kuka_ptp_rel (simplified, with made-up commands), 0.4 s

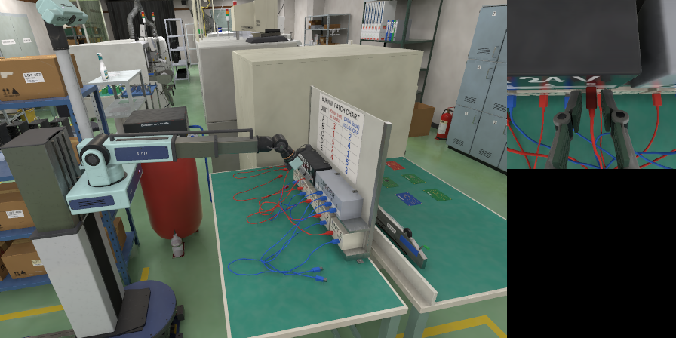R joints 3 88 159 159 2 -52 -6, 959 -45 188, 59 -1 -81, 2 -100 3, 24. Torso joints 715. Base. Camera 505 -1264 861, 14 89 -44, 98 -18 -4

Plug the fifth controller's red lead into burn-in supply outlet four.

PTP_REL {A1 -2.45, A2 1.95, A3 -20.3, A4 -20.3, A5 0.67, A6 -2.93, A7 -1.24}
GRIP(30.1)
